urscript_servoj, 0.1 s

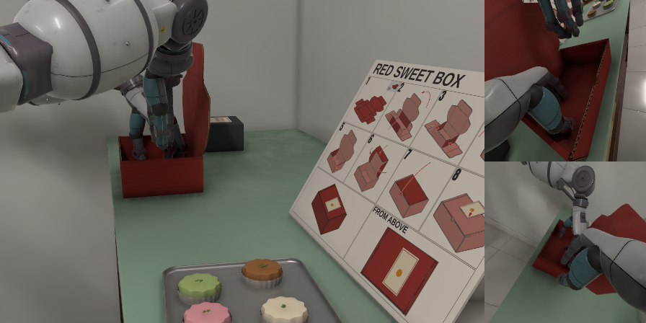R joints 58 18 -44 81 69 -79 -47, 709 32 123, 0 0 -100, 5 100 0, 26, tips 21 35 153, 30 81 155, 6 82 155. L joints 36 29 -21 88 53 -68 -30, 712 222 23, 0 0 -100, -70 71 0, 52, tips 21 -22 153, 30 -95 154, 6 -93 154. Torso joints 539. Base. Camera 616 -917 318, 25 94 -25, 97 -25 0
servoj([1.0179, 0.3172, -0.7709, 1.4224, 1.2035, -1.3783, -0.8236]) # right
rq_move(199) # right
set_thumb([0.021, 0.035, 0.153]) # right
set_index([0.030, 0.081, 0.155]) # right
set_middle([0.006, 0.082, 0.155]) # right
servoj([0.6364, 0.5148, -0.3702, 1.5432, 0.9220, -1.1816, -0.5177]) # left
rq_move(144) # left
set_thumb([0.021, -0.022, 0.153]) # left
set_index([0.030, -0.095, 0.154]) # left
set_middle([0.006, -0.093, 0.154]) # left
set_torso([0.539])
set_base([0.000, 0.000, 0.0000])

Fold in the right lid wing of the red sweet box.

servoj([0.9888, 0.3357, -0.7430, 1.4508, 1.1922, -1.3367, -0.7901]) # right
rq_move(211) # right
set_thumb([0.021, 0.038, 0.152]) # right
set_index([0.030, 0.077, 0.154]) # right
set_middle([0.006, 0.079, 0.154]) # right
servoj([0.6313, 0.5107, -0.3755, 1.5277, 0.9162, -1.1700, -0.5282]) # left
rq_move(152) # left
set_thumb([0.021, -0.025, 0.153]) # left
set_index([0.030, -0.093, 0.154]) # left
set_middle([0.005, -0.094, 0.155]) # left
set_torso([0.538])
set_base([0.000, 0.000, 0.0002])
